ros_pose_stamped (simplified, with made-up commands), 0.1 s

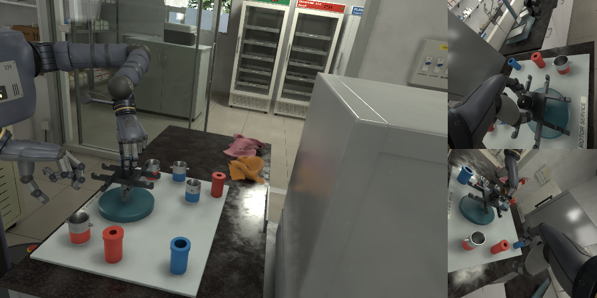R 525 -270 227, 34 6 -94, 53 81 24, 47, tips 15 16 124, 23 77 125, 6 77 125, -10 40 66, -21 40 59. L 525 -2 173, 0 0 -100, -73 68 0, 42, tips 15 -18 125, 24 -75 126, 6 -75 125, -10 -40 65, -21 -39 59. Camera 935 -724 599, -16 90 -40, 97 23 13
right_pose: {position: {x: 0.5250, y: -0.2700, z: 0.2273}, orientation: {x: 0.295, y: 0.940, z: 0.079, w: 0.154}}
right_gripper: {position: 0.0466}
right_thumb: {thumb_x: 0.0148, thumb_y: 0.0157, thumb_z: 0.1240}
right_index: {index_x: 0.0232, index_y: 0.0773, index_z: 0.1254}
right_middle: {middle_x: 0.0060, middle_y: 0.0773, middle_z: 0.1252}
right_ring: {ring_x: -0.0097, ring_y: 0.0403, ring_z: 0.0657}
right_little: {little_x: -0.0212, little_y: 0.0396, little_z: 0.0591}
left_pose: {position: {x: 0.5251, y: -0.0015, z: 0.1726}, orientation: {x: -0.400, y: 0.917, z: 0.001, w: 0.001}}
left_gripper: {position: 0.0421}
left_thumb: {thumb_x: 0.0152, thumb_y: -0.0180, thumb_z: 0.1247}
left_index: {index_x: 0.0238, index_y: -0.0751, index_z: 0.1256}
left_middle: {middle_x: 0.0065, middle_y: -0.0751, middle_z: 0.1252}
left_ring: {ring_x: -0.0097, ring_y: -0.0403, ring_z: 0.0648}
left_little: {little_x: -0.0213, little_y: -0.0389, little_z: 0.0592}

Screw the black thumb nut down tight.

right_pose: {position: {x: 0.5253, y: -0.2698, z: 0.2274}, orientation: {x: 0.295, y: 0.940, z: 0.079, w: 0.154}}
right_thumb: {thumb_x: 0.0144, thumb_y: 0.0153, thumb_z: 0.1240}
right_index: {index_x: 0.0231, index_y: 0.0772, index_z: 0.1254}
right_middle: {middle_x: 0.0054, middle_y: 0.0773, middle_z: 0.1251}
right_ring: {ring_x: -0.0098, ring_y: 0.0403, ring_z: 0.0654}
right_little: {little_x: -0.0218, little_y: 0.0397, little_z: 0.0591}
left_pose: {position: {x: 0.5262, y: -0.0018, z: 0.1726}, orientation: {x: -0.567, y: 0.823, z: 0.003, w: -0.002}}
left_gripper: {position: 0.0420}
left_thumb: {thumb_x: 0.0152, thumb_y: -0.0181, thumb_z: 0.1248}
left_index: {index_x: 0.0238, index_y: -0.0758, index_z: 0.1256}
left_middle: {middle_x: 0.0061, middle_y: -0.0748, middle_z: 0.1259}
left_ring: {ring_x: -0.0098, ring_y: -0.0404, ring_z: 0.0656}
left_little: {little_x: -0.0215, little_y: -0.0387, little_z: 0.0590}
